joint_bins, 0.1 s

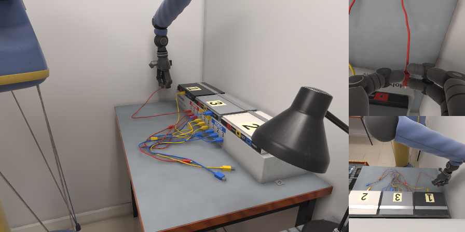R joints 92 23 -109 93 -70 -5 90, 808 -59 120, 9 -1 -100, 35 94 2, 3, tips 0 -15 159, 15 9 160, -15 12 160. Torso joints 859. Camera -111 -1038 464, 66 66 -36, 70 -71 -1

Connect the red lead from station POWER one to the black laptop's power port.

127 135 128 132 131 127 129 0 128 128 128 128 128 128 128 128 128 130
